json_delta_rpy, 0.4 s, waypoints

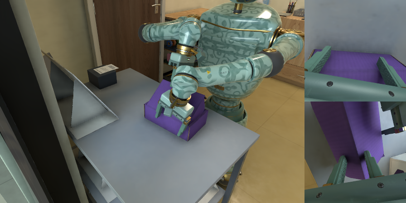R 548 -29 144, 31 0 -95, 95 -2 31, 39. L 674 35 51, 1 -26 -97, 0 -97 26, 100. Base. Camera 1149 374 534, -62 -55 -55, -67 75 0

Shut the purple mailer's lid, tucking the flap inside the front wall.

{"right": {"position": {"x": -4.3, "y": 1.6, "z": 5.3}, "rotation": {"roll": 0.4, "pitch": -0.1, "yaw": 0.4}, "grip": 0.31}, "left": {"position": {"x": 4.2, "y": 3.1, "z": 0.2}, "rotation": {"roll": 0.2, "pitch": -0.5, "yaw": 0.1}}, "base": {"forward": 0.4, "left": 0.0, "turn_left": 0.0}}
